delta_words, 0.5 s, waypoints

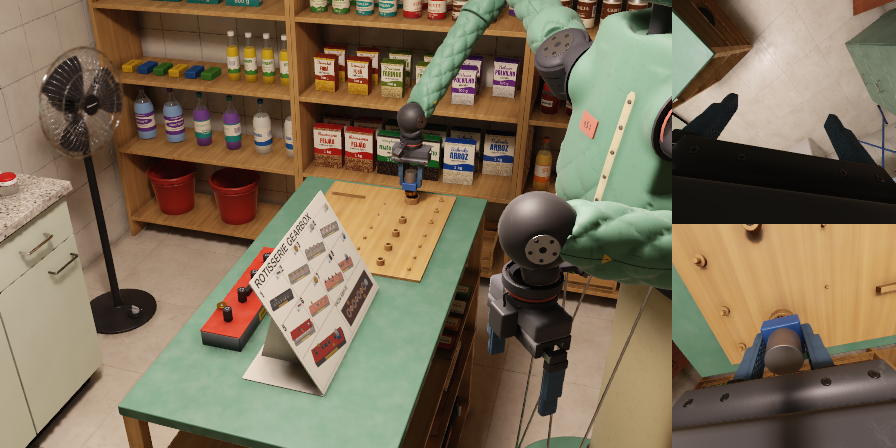R 199 1055 2061, 0 100 0, -95 0 33, 44. L 215 647 732, 0 100 0, 33 0 -94, 110. Base. Camera 1135, -1 50 86, 100 3 0

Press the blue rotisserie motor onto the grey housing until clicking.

R left 83 up 33 near 76 close 10 L left 1 down 2 near 2 tipaway 0 B500500500
